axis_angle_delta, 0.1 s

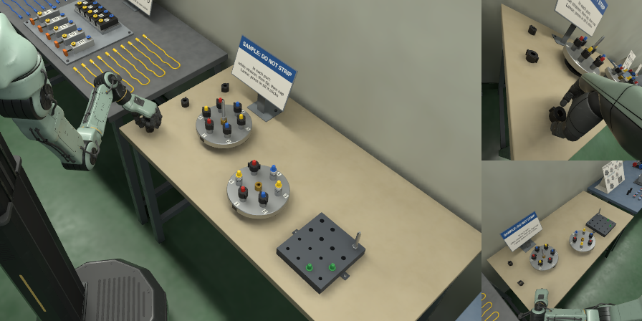R 314 464 890, 0 0 -100, 98 -20 0, 26, tips 20 25 148, 20 88 150, 8 52 89, -13 48 79. Base. Camera 502 -1016 2328, 8 65 -75, 99 -13 0

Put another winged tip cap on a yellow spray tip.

position: 0.0 0.0 -0.6; rotation: 0.14 0.99 0.04 0.5; gripper: 2.1; thumb: 0.0 0.4 0.0; index: 0.0 -0.5 0.0; middle: 0.0 0.0 0.1; ring: 0.0 0.0 0.1
base: 0.0 0.0 0.0
